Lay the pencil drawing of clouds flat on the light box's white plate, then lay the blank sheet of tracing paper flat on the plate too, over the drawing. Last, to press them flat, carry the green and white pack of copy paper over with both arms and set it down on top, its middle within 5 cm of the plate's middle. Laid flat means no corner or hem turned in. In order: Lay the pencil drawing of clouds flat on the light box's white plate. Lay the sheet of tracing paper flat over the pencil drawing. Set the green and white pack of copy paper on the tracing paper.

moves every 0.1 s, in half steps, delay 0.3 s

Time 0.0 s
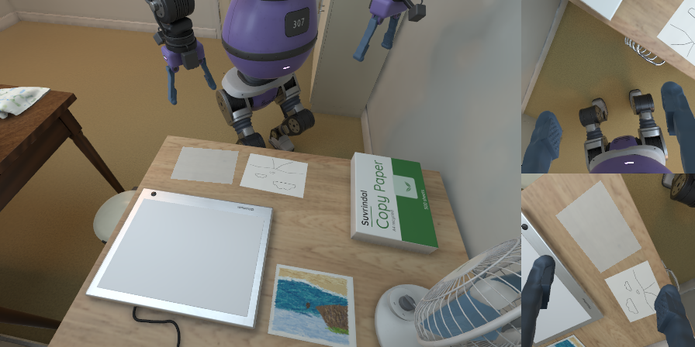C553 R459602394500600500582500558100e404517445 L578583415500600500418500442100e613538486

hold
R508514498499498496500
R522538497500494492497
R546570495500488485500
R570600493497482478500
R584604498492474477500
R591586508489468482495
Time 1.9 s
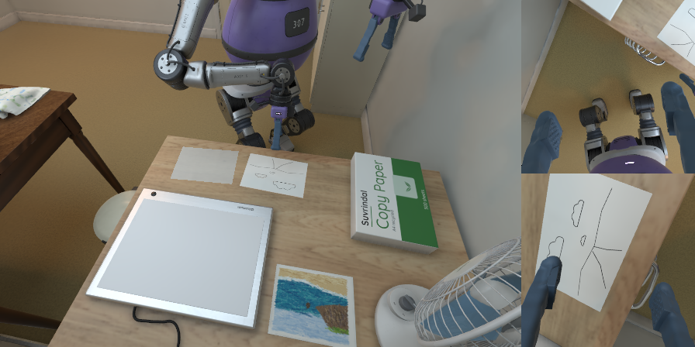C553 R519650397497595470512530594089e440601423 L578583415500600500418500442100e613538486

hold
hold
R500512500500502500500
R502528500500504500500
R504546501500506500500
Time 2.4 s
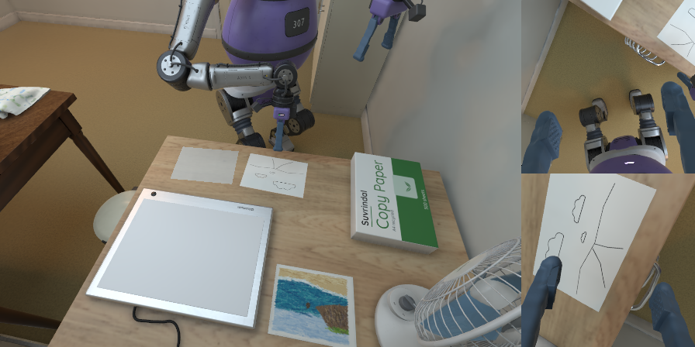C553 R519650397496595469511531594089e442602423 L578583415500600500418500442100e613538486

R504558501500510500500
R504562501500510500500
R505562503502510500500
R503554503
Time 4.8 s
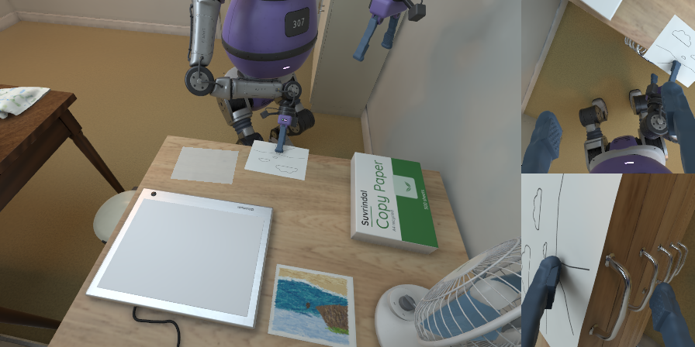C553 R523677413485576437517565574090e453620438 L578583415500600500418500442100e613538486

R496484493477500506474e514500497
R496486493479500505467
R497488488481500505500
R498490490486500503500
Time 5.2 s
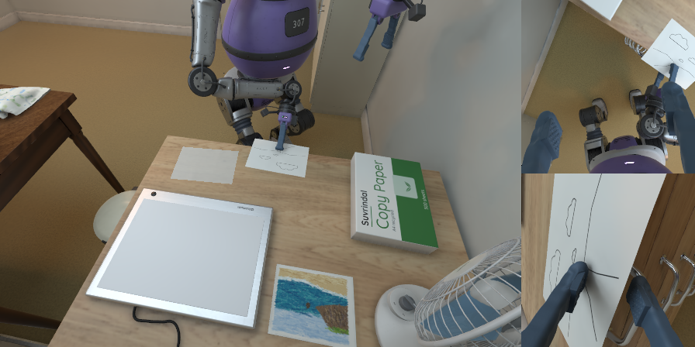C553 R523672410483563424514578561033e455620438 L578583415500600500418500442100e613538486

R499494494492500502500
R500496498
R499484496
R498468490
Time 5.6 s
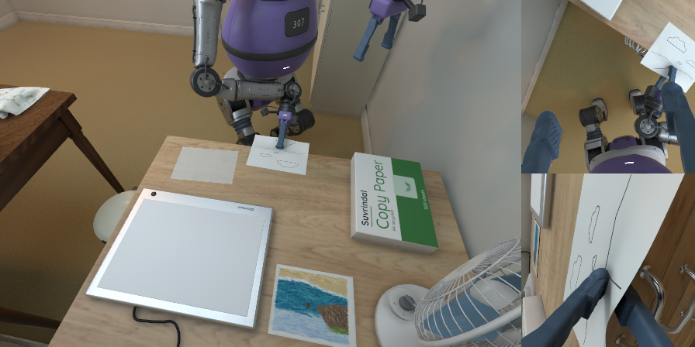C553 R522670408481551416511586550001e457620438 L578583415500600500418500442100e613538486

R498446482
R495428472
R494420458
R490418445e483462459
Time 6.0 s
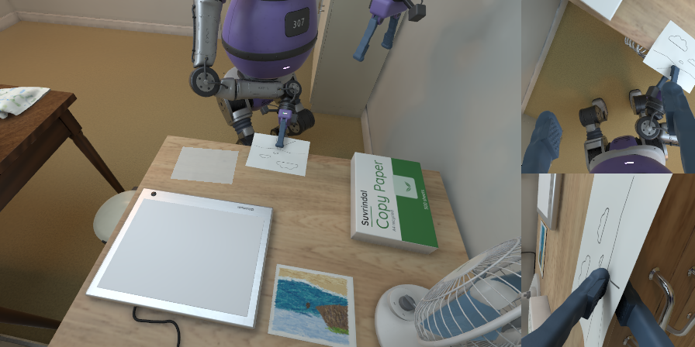C553 R522666407481550416511587549001e456619436 L578583415500600500418500442100e613538486

R490420436e483458457
R490424435498500500500e483460463
R488432429e482460469
R487440425498500500500e483460471
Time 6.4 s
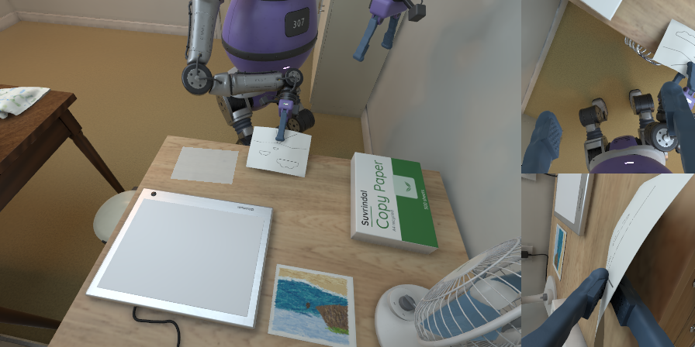C553 R520649398481550416511586549001e453613429 L578583415500600500418500442100e613538486

R483448424496502501500
R479454423
R472464420498500500500
R464474422498498500500
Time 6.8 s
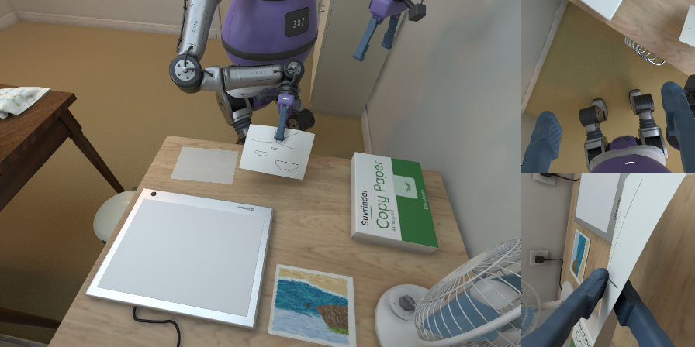C553 R518634382481550415511587548001e448603422 L578583415500600500418500442100e613538486

R456484424
R448492424500498500500
R444496423
R442498424498498500500
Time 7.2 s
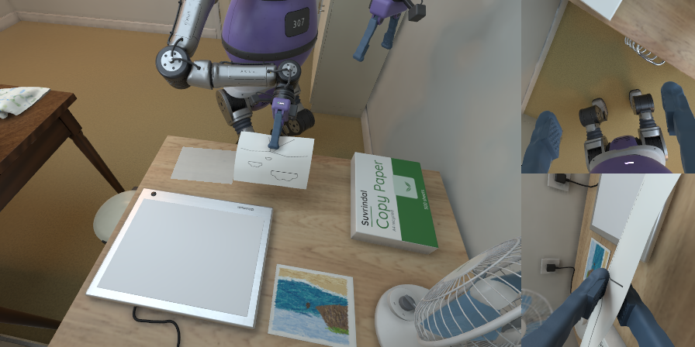C553 R512626365481548415511588547001e442596418 L578583415500600500418500442100e613538486

R442500424e463466499
R442500424500498500500
R442498424
R440498426500498500500
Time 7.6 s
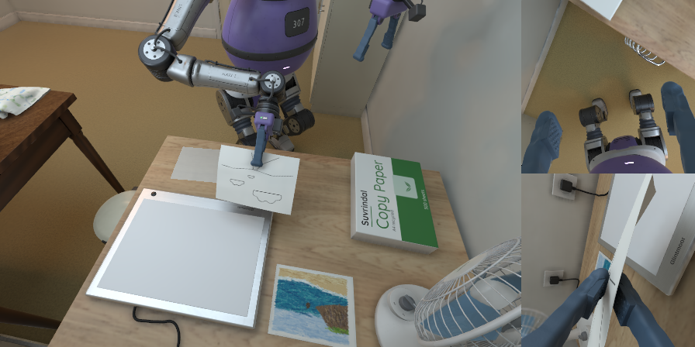C553 R500625348481548414510588547001e434589418 L578583415500600500418500442100e613538486

R442500426
R442500426498498500500
R444500425
R442498424500498500500
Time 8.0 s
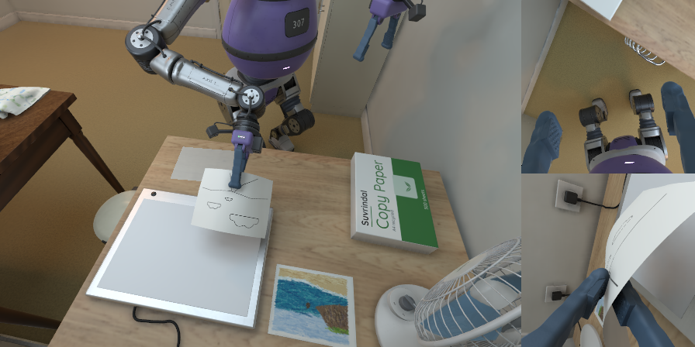C553 R487625331482548414509588547001e428583418 L578583415500600500418500442100e613538486

R442498424
R442500426498498500500
R450500432
R456500439500498500500
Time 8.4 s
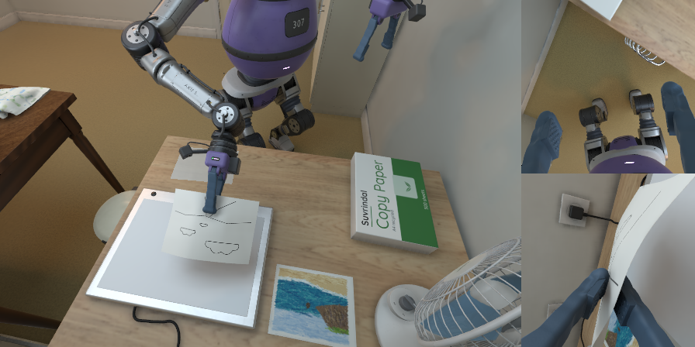C553 R474624314483548414509588547001e427581417 L578583415500600500418500442100e613538486

R465500451e522492488
R472500462500498500500
R484502475
R490502486
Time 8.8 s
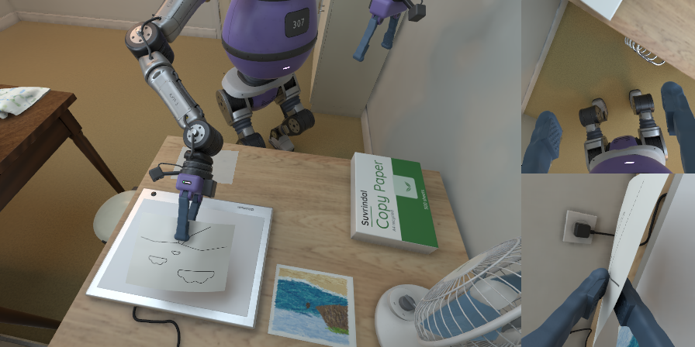C553 R462624299484547413508588546001e432581415 L578583415500600500418500442100e613538486

R496500493
hold
hold
hold
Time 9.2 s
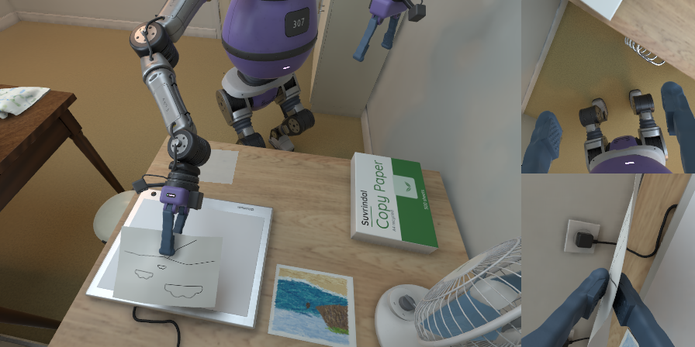C553 R457624293485547413508588547001e435580413 L578583415500600500418500442100e613538486

hold
hold
R502500501
hold
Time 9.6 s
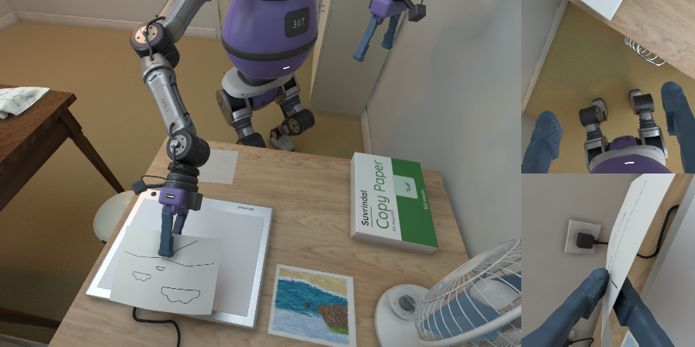C553 R457624293485547413508588547001e435580413 L578583415500600500418500442100e613538486

hold
hold
hold
hold
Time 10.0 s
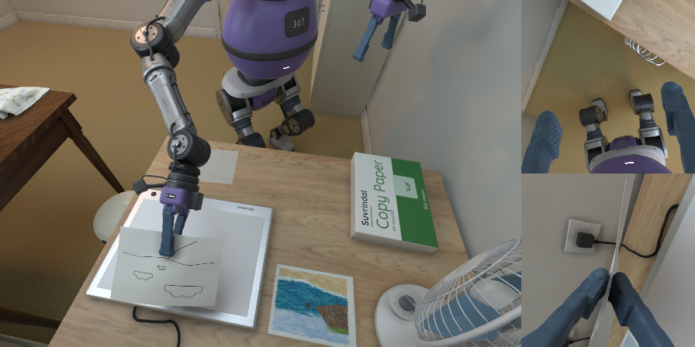C553 R457624293485547413508588547001e435580413 L578583415500600500418500442100e613538486

hold
R500500500
hold
hold
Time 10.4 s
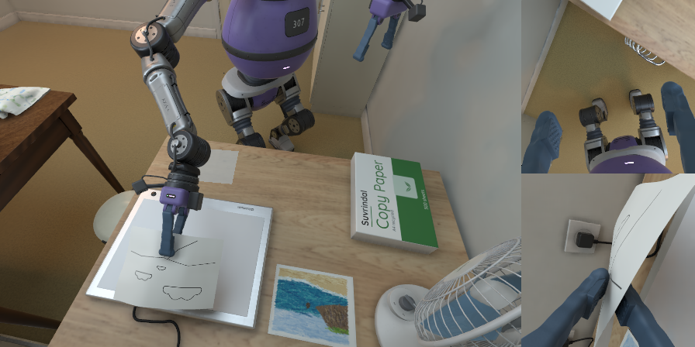C553 R457624293485547413508588547001e435580413 L578583415500600500418500442100e613538486

hold
hold
hold
hold
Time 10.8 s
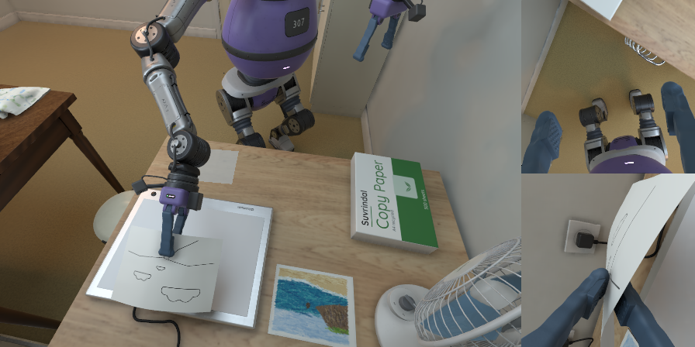C553 R457624293485547413508588547001e435580413 L578583415500600500418500442100e613538486

hold
hold
hold
hold
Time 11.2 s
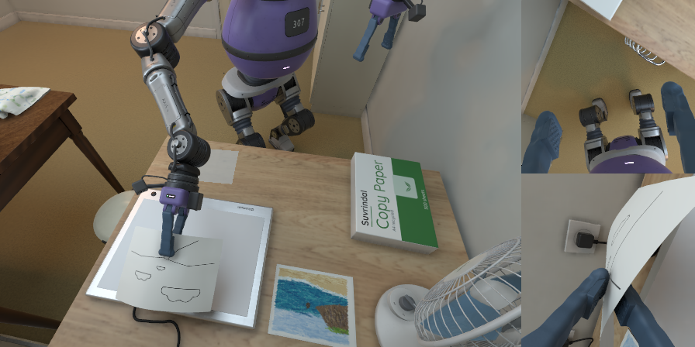C553 R457624293485547413508588547001e435580413 L578583415500600500418500442100e613538486

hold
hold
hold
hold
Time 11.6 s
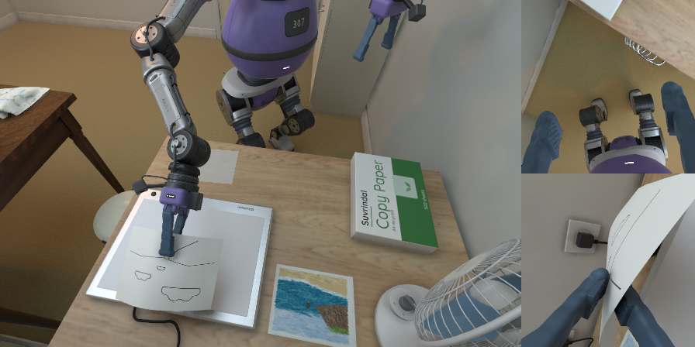C553 R457624293485547413508588547001e435580413 L578583415500600500418500442100e613538486

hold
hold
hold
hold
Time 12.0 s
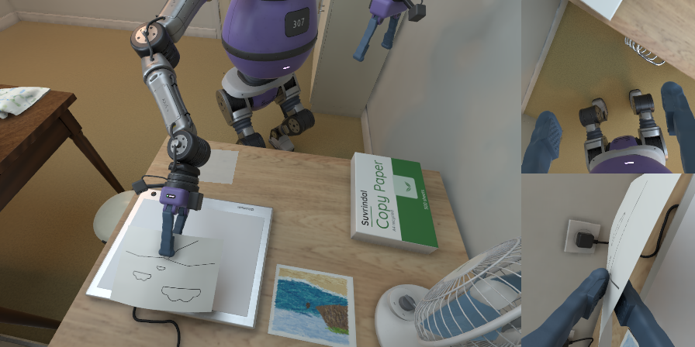C553 R457624293485547413508588547001e435580413 L578583415500600500418500442100e613538486

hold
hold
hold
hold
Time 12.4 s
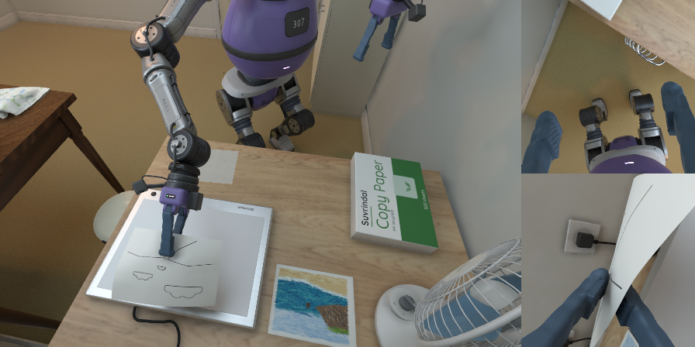C553 R457624293485547413508588547001e435580413 L578583415500600500418500442100e613538486

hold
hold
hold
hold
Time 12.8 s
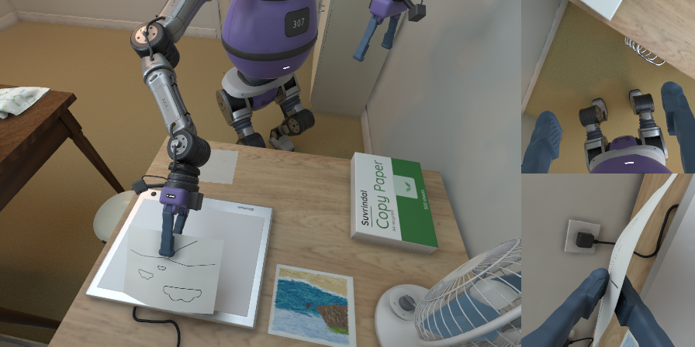C553 R457624293485547413508588547001e435580413 L578583415500600500418500442100e613538486

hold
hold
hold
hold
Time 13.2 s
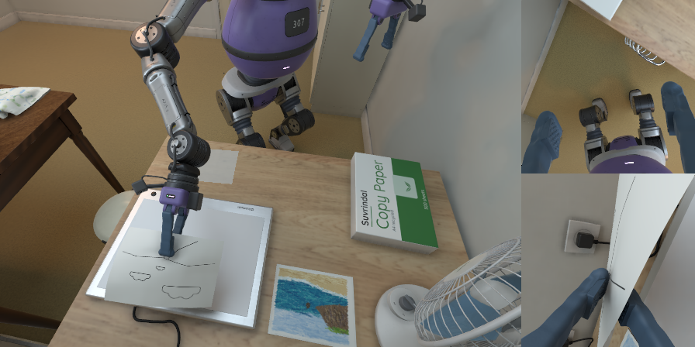C553 R457624293485547413508588547001e435580413 L578583415500600500418500442100e613538486

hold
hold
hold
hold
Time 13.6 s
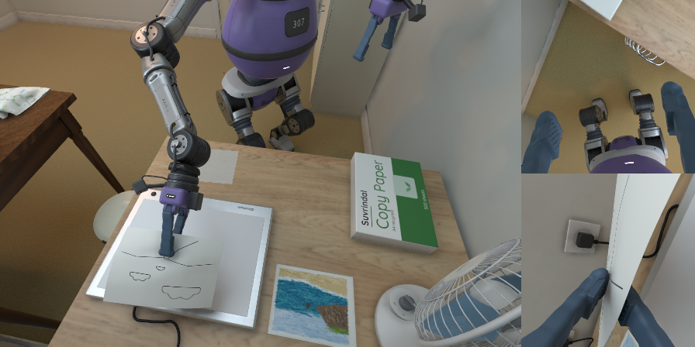C553 R457624293485547413508588547001e435580413 L578583415500600500418500442100e613538486

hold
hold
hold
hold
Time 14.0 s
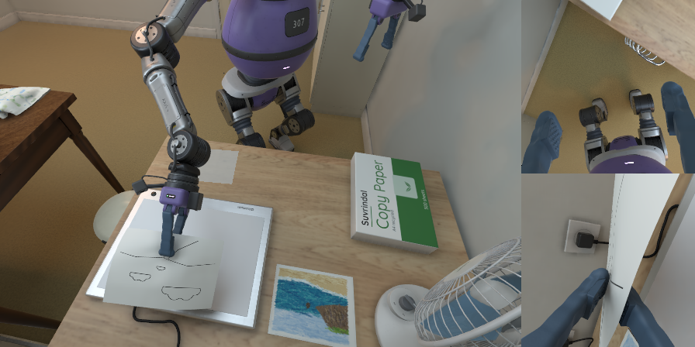C553 R457624293485547413508588547001e435580413 L578583415500600500418500442100e613538486

R501506504
R502514510
R502524518
R505532528
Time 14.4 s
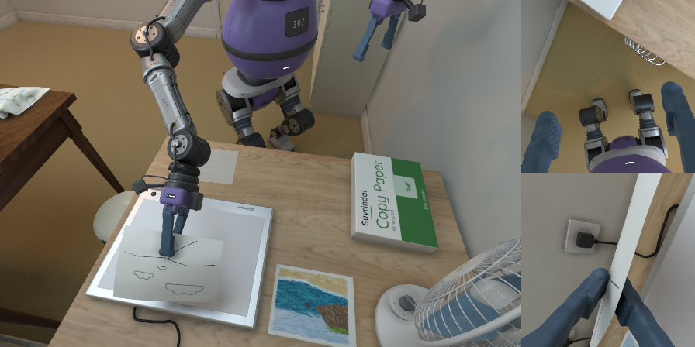C553 R457624293485547413508588547001e435580413 L578583415500600500418500442100e613538486

R505538536
R506540540
R507540546
R510540549
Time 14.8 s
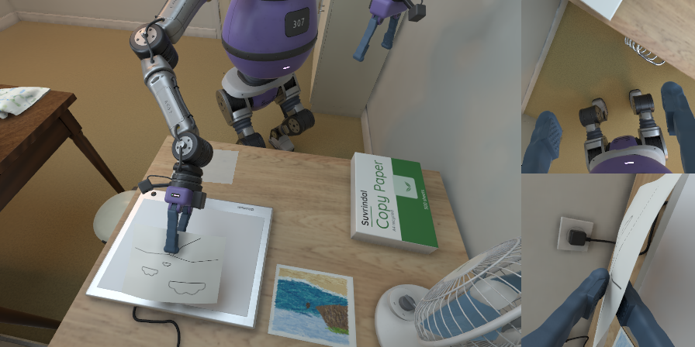C553 R458629297485547413508588547001e433582415 L578583415500600500418500442100e613538486

R508540549
R508540548
R508542548
R509544545
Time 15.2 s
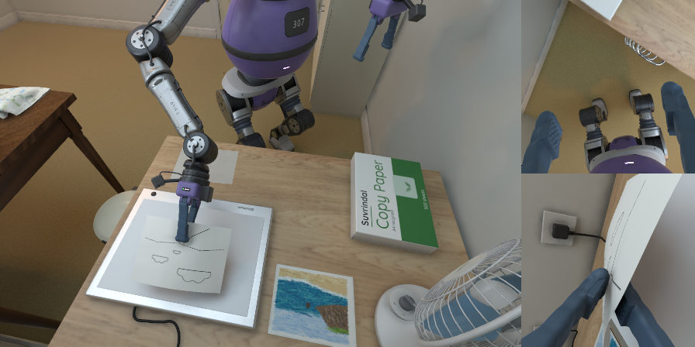C553 R460638306485547413508588547001e428585419 L578583415500600500418500442100e613538486

R507544544502500500500
R509542543504500499500
R506540542506500499500
R508536539508500498500
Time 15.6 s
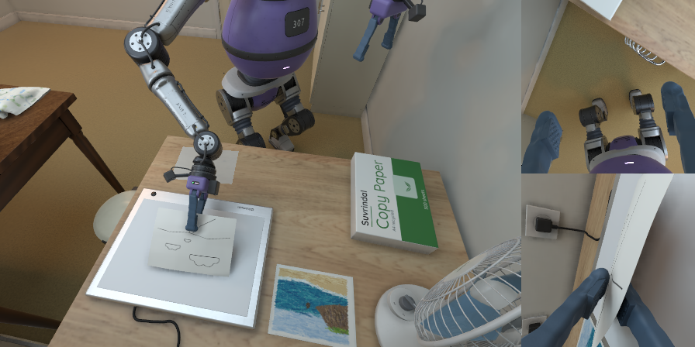C553 R461647317485547413508588546001e425587422 L578583415500600500418500442100e613538486

R505528530508500500500
R502516518506500500521
R500502502
R498490490502500500533
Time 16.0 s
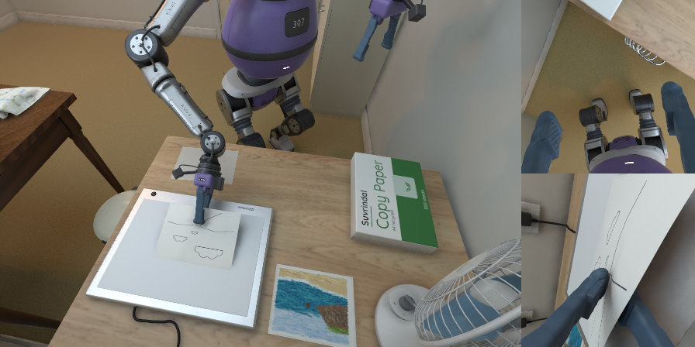C553 R463656326486551415509586550001e423590425 L578583415500600500418500442100e613538486

R497486488508500498500
R498488492514500497505
R501492506517500496500
R503496522520500497508
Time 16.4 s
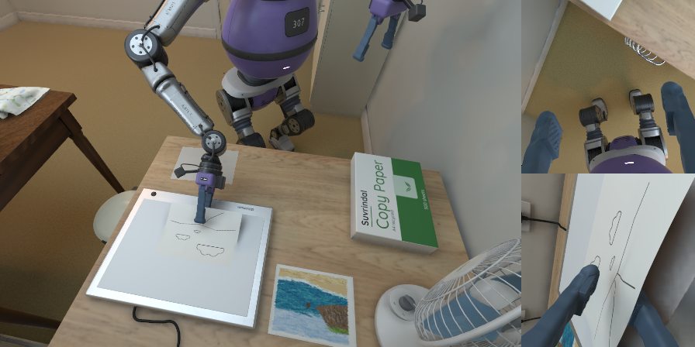C553 R463657327486553417509585553033e423589425 L578583415500600500418500442100e613538486

R506494540528500495500
R510488557534500496508
R512474573532500496500
R513464585530500495508
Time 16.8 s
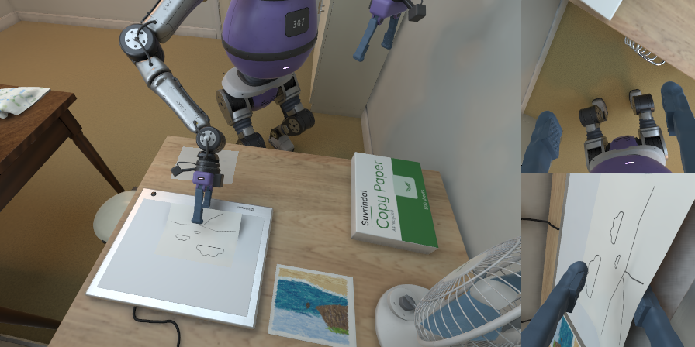C553 R463655329487564424511577563046e422585424 L578583415500600500418500442100e613538486

R507468593528498495500
R501478601524496496507
R492498607520496497500
R485516613520494497507
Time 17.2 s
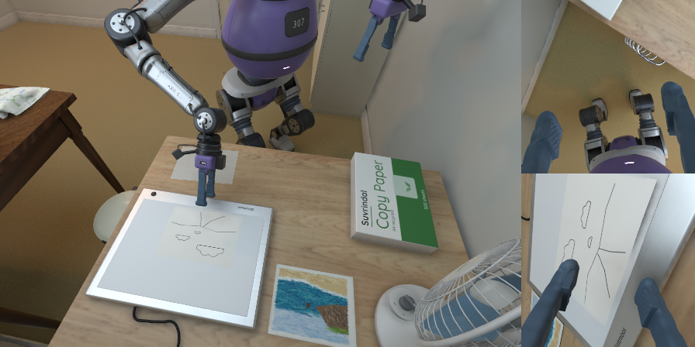C553 R466650344490580441513560579062e415576425 L578583415500600500418500442100e613538486

R482526616518494500500
R480528618518494500507
R480530618518492498500
R477530615518492498505
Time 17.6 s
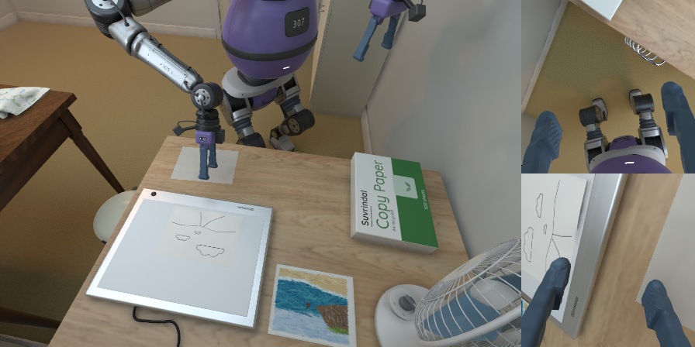C553 R465649367494588454511547588076e407564429 L578583415500600500418500442100e613538486

R481526604516494498500
R485520588514496499500
R489514563510496500500
R493510537
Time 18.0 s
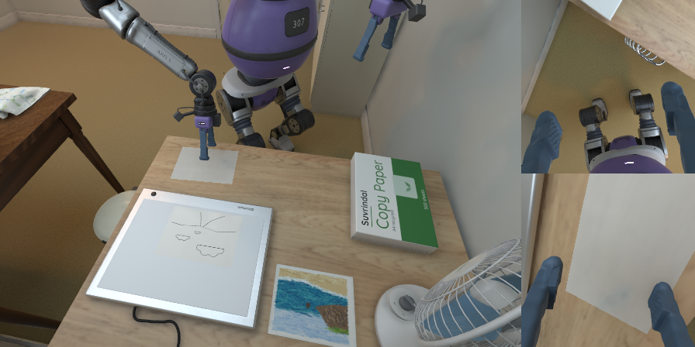C553 R460655392497594465507535593088e402554433 L578583415500600500418500442100e613538486

R496506517504498499500
hold
hold
hold
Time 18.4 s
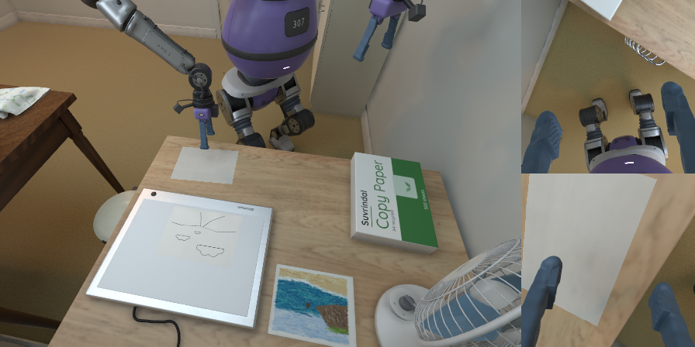C553 R458659407498596471504529596088e402550434 L578583415500600500418500442100e613538486

hold
hold
R500498498
hold
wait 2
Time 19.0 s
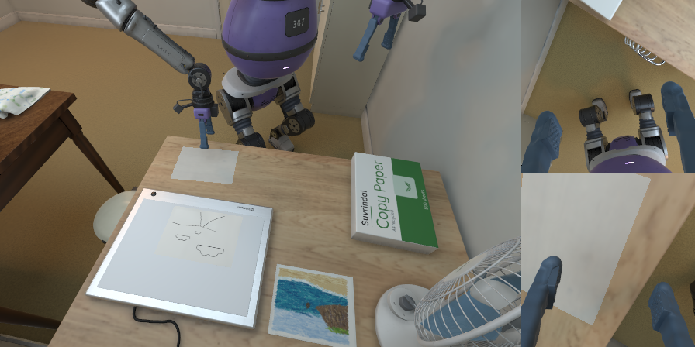C553 R457659407499596472504528596088e402550434 L578583415500600500418500442100e613538486

R500510500498502500500
R502522501498504500500
R503542503496506501500
R503554503496506501500
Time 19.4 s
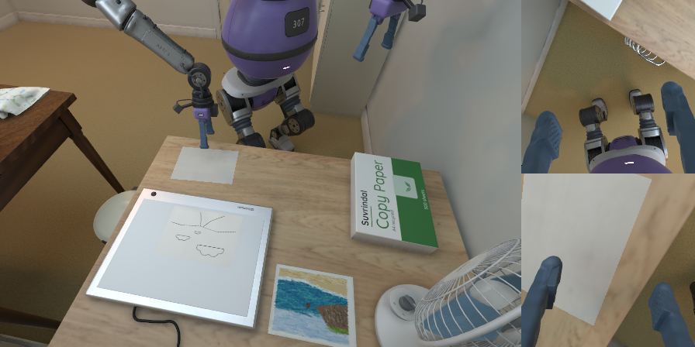C553 R457659407499596472504528596088e402549434 L578583415500600500418500442100e613538486

R503556503496506499500
R503548503496504499500
R504532517490502502500
R505520536482500502500
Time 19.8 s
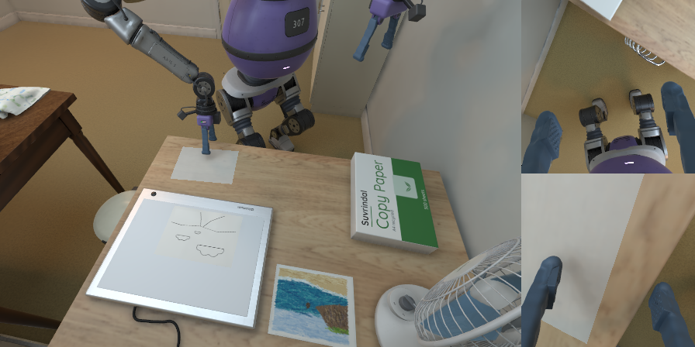C553 R458668408497595470508530595088e403558433 L578583415500600500418500442100e613538486

R506518550478500501500e507540504
R508520556476500502500e510550506
R509520551474500502500
R507520546474500502500
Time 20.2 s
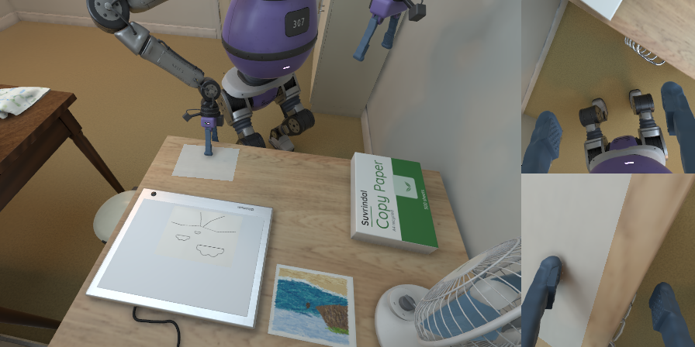C553 R459674412496591459509541591090e404566433 L578583415500600500418500442100e613538486

R505516536478500503500
R502512524484500502475
R501498504482500502500
R498484490478500503460
